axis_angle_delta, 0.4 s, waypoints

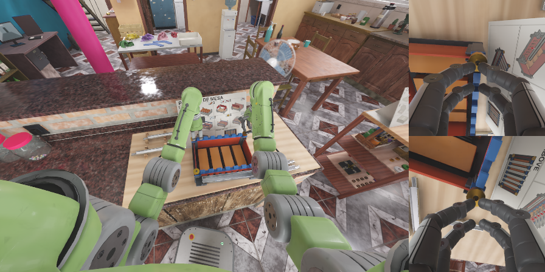R 652 -147 1086, 3 -4 -100, 78 62 0, 3, tips 18 -9 146, 18 10 146, -18 10 147, -18 -10 147. L 556 132 1086, 2 -4 -100, 94 33 1, 2, tips 18 8 146, 18 -10 146, -18 -11 146, -18 10 147. Base. Camera 104 13 1663, 62 11 -78, 17 -99 0

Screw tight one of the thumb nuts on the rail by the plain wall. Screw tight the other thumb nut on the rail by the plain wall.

right position: -2.0 -0.5 -0.9; rotation: 0.00 0.00 -1.00 55.8; gripper: 1.4; thumb: 0.2 -0.6 0.2; index: 0.0 0.5 0.2; middle: 0.0 0.0 0.0; ring: 0.0 0.0 0.0
left position: -1.9 0.2 -1.0; rotation: -0.01 0.01 -1.00 56.4; gripper: 1.4; thumb: -0.2 0.6 0.2; index: 0.0 -0.6 0.3; middle: 0.0 0.0 0.0; ring: 0.0 0.0 0.0
base: 0.0 0.0 0.0
